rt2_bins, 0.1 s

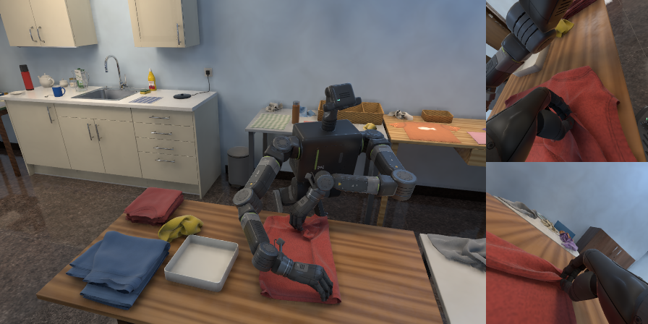R 669 -237 26, 25 48 -84, 38 75 54, 0, tips 17 44 122, 22 56 126, 5 54 125, -13 50 122, -28 52 109. L 317 -207 32, -2 9 -100, -12 99 9, 0, tips 17 -43 122, 21 -58 125, 4 -57 124, -13 -53 122, -28 -55 109. Base. Camera 1381 -599 843, -90 13 -42, 16 99 -2

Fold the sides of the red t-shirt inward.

0 128 128 128 126 129 128 255 128 128 128 128 128 128 128 128 128 128 128 128 128 128 128 128 128 128 128 128 128 255 128 129 128 128 128 128 128 128 128 128 128 128 128 128 128 128 128 128
